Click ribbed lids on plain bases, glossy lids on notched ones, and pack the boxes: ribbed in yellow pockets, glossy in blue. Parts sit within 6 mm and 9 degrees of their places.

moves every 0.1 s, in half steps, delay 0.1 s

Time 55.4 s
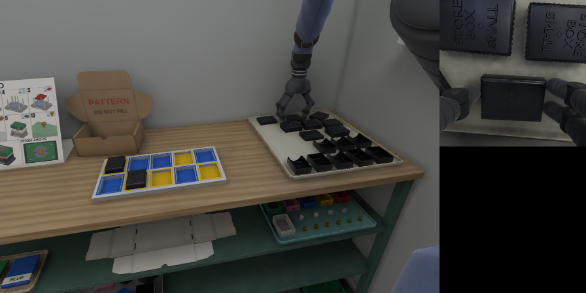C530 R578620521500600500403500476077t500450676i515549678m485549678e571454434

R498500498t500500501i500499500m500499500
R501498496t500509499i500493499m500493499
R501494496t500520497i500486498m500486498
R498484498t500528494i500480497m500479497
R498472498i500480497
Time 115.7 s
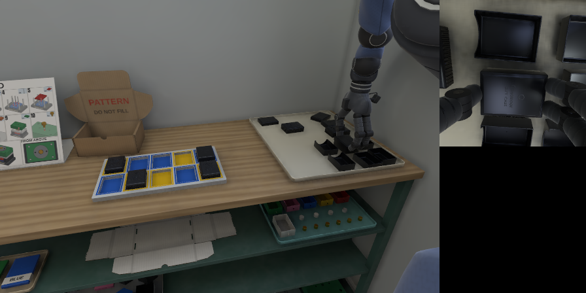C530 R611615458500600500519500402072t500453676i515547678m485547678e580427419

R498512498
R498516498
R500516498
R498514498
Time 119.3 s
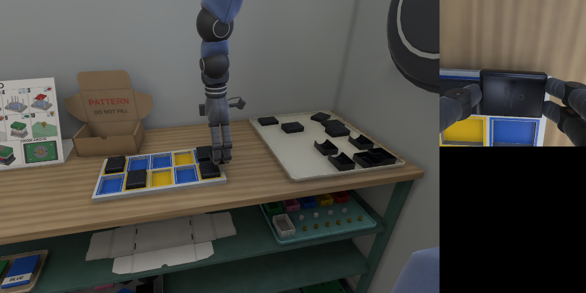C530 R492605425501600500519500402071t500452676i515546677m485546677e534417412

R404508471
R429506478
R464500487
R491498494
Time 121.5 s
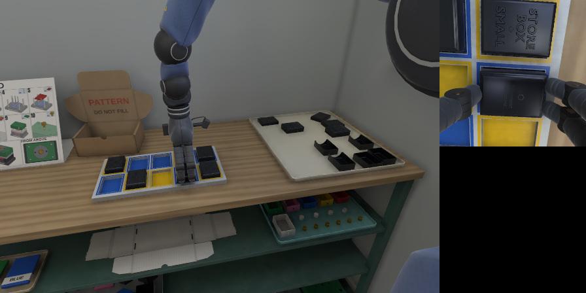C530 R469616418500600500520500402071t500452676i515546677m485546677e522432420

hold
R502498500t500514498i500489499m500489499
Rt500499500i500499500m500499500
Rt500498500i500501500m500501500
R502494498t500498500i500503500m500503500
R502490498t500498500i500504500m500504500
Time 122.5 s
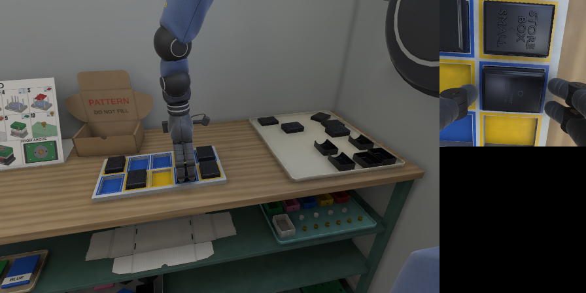C530 R469613419500600500520500402083t500446676i515552678m485552678e523429419

R538448516500516500500
R569452532500526500500
R597462544500530500500
R612474553500532500500
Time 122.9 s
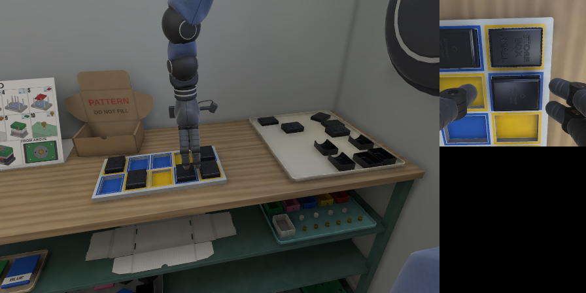C530 R477603422500600500508500400084t500446676i515553678m485553678e531419413

R614482553500534500500
R614488553500534500500e548486493
R614492553500534498500
R613494555500534498500
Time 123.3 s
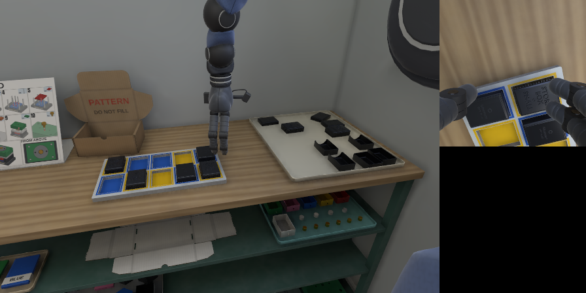C530 R501600434499600500483500401084t500446676i515553678m485553678e545413410

R614496553500534500500
R616496554502534500500
R616498554502534498500
R614500553500534498500
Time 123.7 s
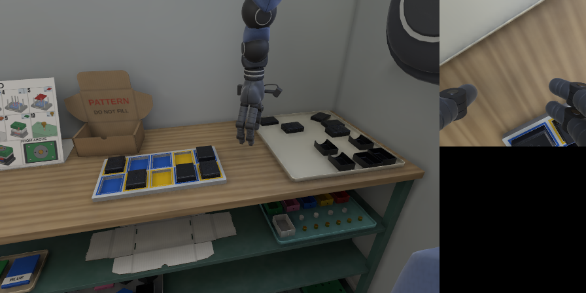C530 R526599446499600500458500409084t500446676i515553678m485553678e557411409

R612502553500532500500
R614502553500532498500
R612502553500534498500
R612504553502534498500
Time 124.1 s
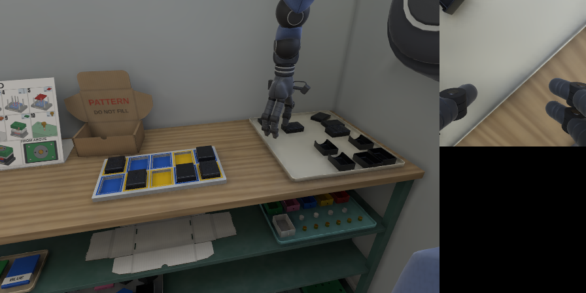C530 R551600458499600499437499422084t500446676i515553678m485553678e568413410

R612504553502534498500
R614504553502534498500
R614506553500534498500
R612506553500532498500
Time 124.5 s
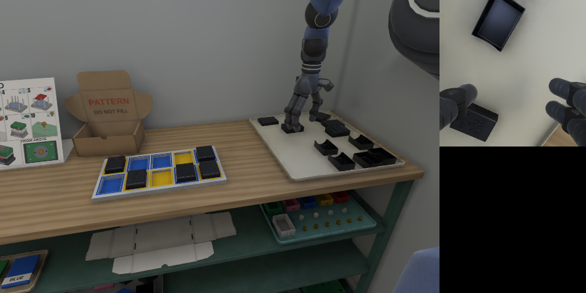C530 R576602471500600500419500441084t500446676i515553678m485553678e581418412

R610506552502532498500
R608506552502534498500
R604506549502532498500
R586506540502526498500
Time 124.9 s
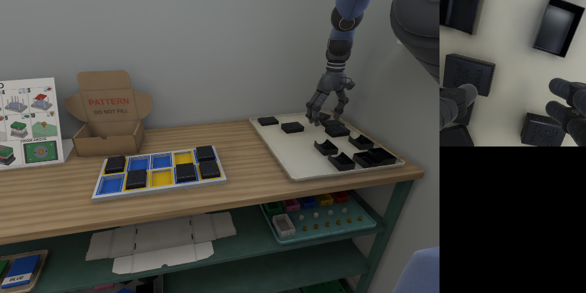C530 R600604483500600500407500463084t500446676i515553678m485553678e594425414

R562504529500520498500
R532500514
hold
R498494498502500498500
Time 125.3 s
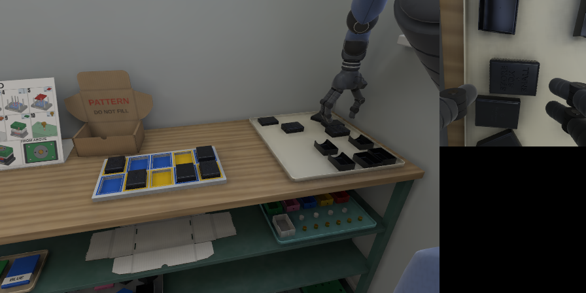C530 R614606490500600499403500478084t500446676i515553678m485553678e601431415

hold
R498502498
R496526497
R495550497500502500500
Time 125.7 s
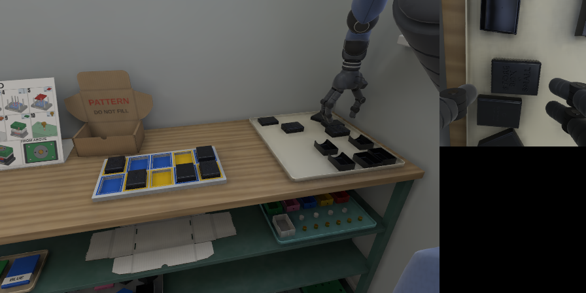C530 R615606490500600500403500478084t500446676i515553678m485553678e601431415

R494550499
R496534497
R499518496
R499510496
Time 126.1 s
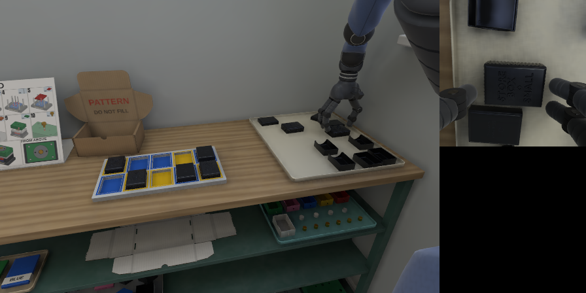C530 R614616490500600500402500479084t500446676i515553678m485553678e603439419

hold
hold
hold
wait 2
R496496497
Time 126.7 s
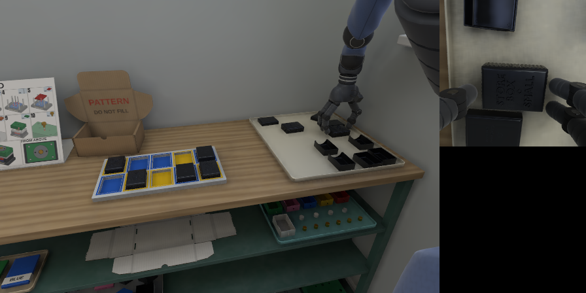C530 R614618490500600500402500478084t500446676i515553678m485553678e603440419

hold
R497496495
hold
R498496498
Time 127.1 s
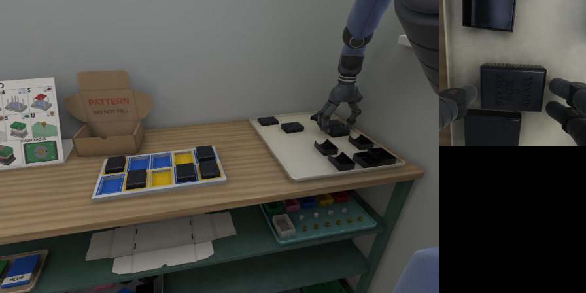C530 R613618490500600500402500478084t500446676i515553678m485553678e603440419

Rt500505501i500495501m500495501
hold
R498498498t500505500i500495500m500495500
R498500498t500505500i500495500m500495500
Rt500500499i500495500m500500499
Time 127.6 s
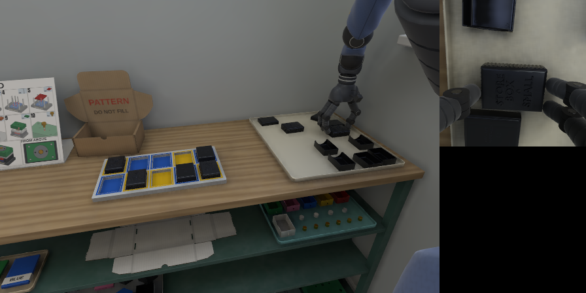C530 R613618490500600500402500478076t500450677i515549678m485549678e603440419

Rt500509499i500493499m500493499
R498494498t500519497i500486498m500486498
R498484498t500528495i500481497m500480497
R498472498i500481497
R499460496t500528494i500479496m500478497
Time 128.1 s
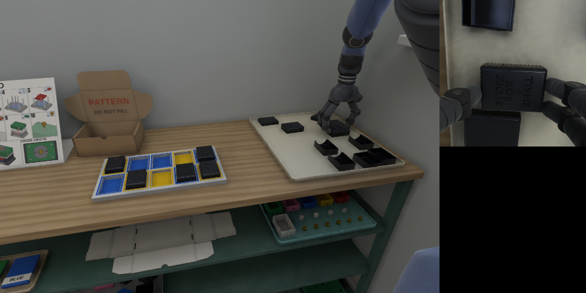C530 R613617490500600500402500478072t500452676i515547678m485547678e603439419

R499456494500496500500
R499460484500484500500
R498464471500470500500
R496474448500454500500
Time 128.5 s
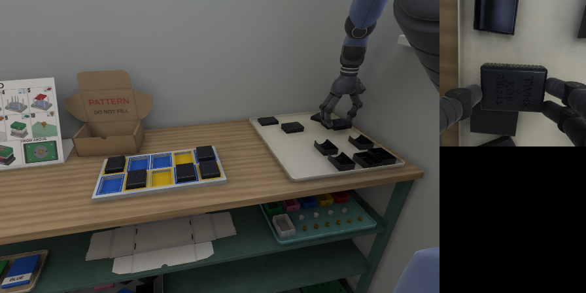C530 R613609488500600500404500473072t500452676i515546678m485547678e601433416

R496482430500444500500
R496490420500440500500e460474496
R496494420500440500500e459480500
R496500420498440500500e463486503
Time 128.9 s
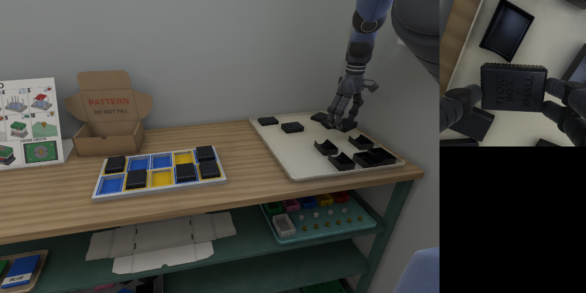C530 R613605475501600501421501439072t500452676i515546678m485547678e594424413

R496502420498440502500e467490504
R496502420500440502500
R496502420500440500500
R496502420498440500500
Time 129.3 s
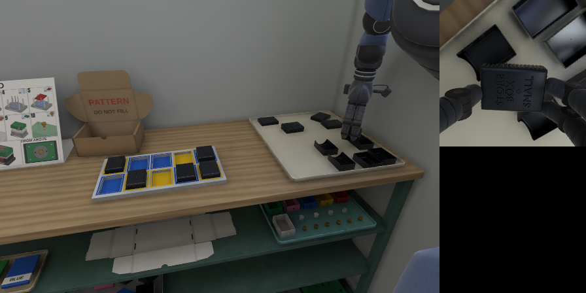C530 R612606458500600501456501410072t500452676i515546678m485547678e586419412

R496504420498442500500
R495504422500442500500
R496504426500444500500
R498504438498454500500
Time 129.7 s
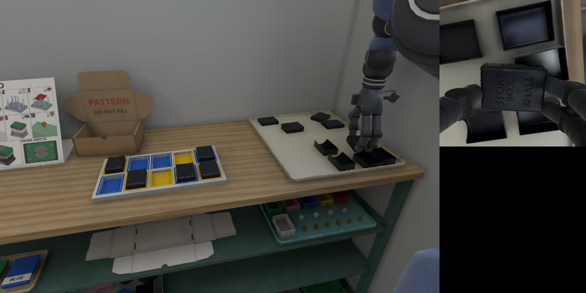C530 R612608441500600501499501400072t500452676i515546678m485547678e579417412

R497502455498468500500
R497500473498482500500
R500498490500494500500
hold
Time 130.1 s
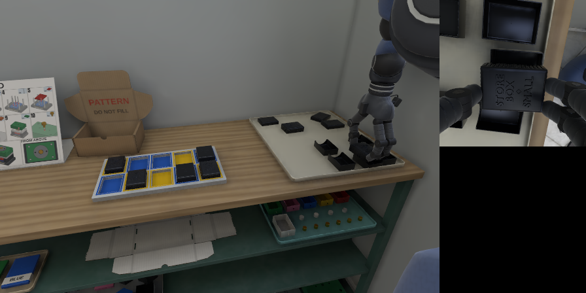C530 R611609431500600500525500403072t500452676i515546678m485547678e576418413

hold
R504500503494502487500
R507504507491502476500
R502506509491502476500
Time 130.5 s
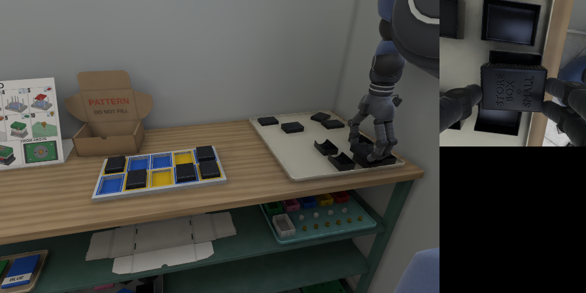C530 R612609432503600499525498403072t500452676i515546678m485547678e573418414

R503504507493502482500
R504506501
R505508497
R507504497
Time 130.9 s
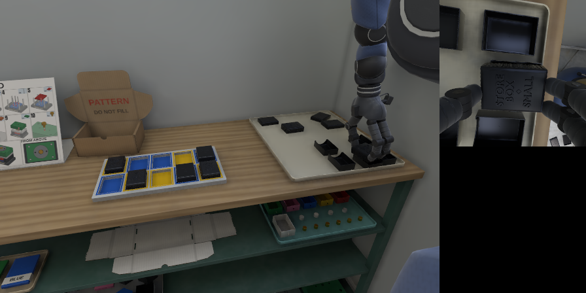C530 R613611433516598493523490403072t500452676i515546678m485547678e562422418

R510500500500500502500
R512500502497502514500
R512500500495504525500
R513500494496502520500
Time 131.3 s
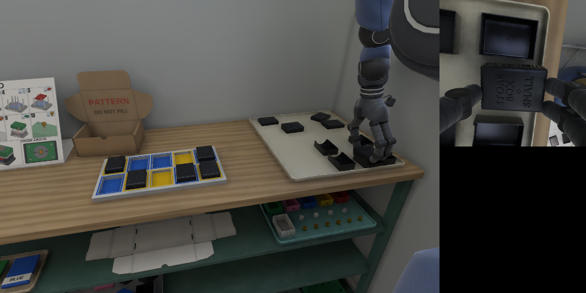C530 R615612434512599493523490403072t500452676i515546678m485547678e566424419

R509500487500500510500
R501502484511500506500e538500493
R499504484520500504500e560494483
R500502488514500503500e549498487
